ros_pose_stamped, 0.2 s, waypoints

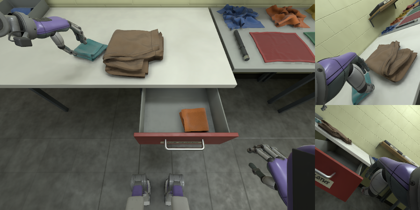R 194 -312 818, 47 0 -88, 88 0 47, 32, tips 15 24 124, 21 70 125, 4 70 125, -12 70 121. L 584 307 941, 23 -13 -96, -84 47 -26, 41, tips 15 -19 124, 21 -75 125, 4 -75 125, -13 -76 122. Base. Head 0 62. Camera 163 0 1252, 47 0 -88, 0 -100 0
right_pose: {position: {x: 0.1943, y: -0.3118, z: 0.8179}, orientation: {x: 0.687, y: 0.685, z: 0.172, w: 0.173}}
right_gripper: {position: 0.0317}
right_thumb: {thumb_x: 0.0155, thumb_y: 0.0236, thumb_z: 0.1238}
right_index: {index_x: 0.0214, index_y: 0.0703, index_z: 0.1251}
right_middle: {middle_x: 0.0042, middle_y: 0.0704, middle_z: 0.1247}
right_ring: {ring_x: -0.0123, ring_y: 0.0703, ring_z: 0.1212}
left_pose: {position: {x: 0.5842, y: 0.3072, z: 0.9409}, orientation: {x: -0.500, y: 0.856, z: -0.116, w: 0.067}}
left_gripper: {position: 0.0414}
left_thumb: {thumb_x: 0.0148, thumb_y: -0.0187, thumb_z: 0.1243}
left_index: {index_x: 0.0210, index_y: -0.0749, index_z: 0.1252}
left_middle: {middle_x: 0.0039, middle_y: -0.0753, middle_z: 0.1250}
left_ring: {ring_x: -0.0126, ring_y: -0.0759, ring_z: 0.1217}
base: {forward: 0.0000, left: 0.0000, turn_left: 0.000}
head: {pan: 0.002, tilt: 1.083}

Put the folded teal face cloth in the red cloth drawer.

right_pose: {position: {x: 0.1946, y: -0.3119, z: 0.8178}, orientation: {x: 0.687, y: 0.685, z: 0.172, w: 0.173}}
right_gripper: {position: 0.0316}
right_thumb: {thumb_x: 0.0155, thumb_y: 0.0229, thumb_z: 0.1237}
right_index: {index_x: 0.0213, index_y: 0.0710, index_z: 0.1251}
right_ring: {ring_x: -0.0123, ring_y: 0.0709, ring_z: 0.1212}
left_pose: {position: {x: 0.6124, y: 0.3446, z: 0.9319}, orientation: {x: -0.533, y: 0.835, z: -0.117, w: 0.074}}
left_gripper: {position: 0.0416}
left_thumb: {thumb_x: 0.0149, thumb_y: -0.0190, thumb_z: 0.1242}
left_index: {index_x: 0.0210, index_y: -0.0741, index_z: 0.1255}
left_middle: {middle_x: 0.0039, middle_y: -0.0758, middle_z: 0.1250}
left_ring: {ring_x: -0.0126, ring_y: -0.0764, ring_z: 0.1217}
base: {forward: -0.0001, left: 0.0001, turn_left: 0.000}
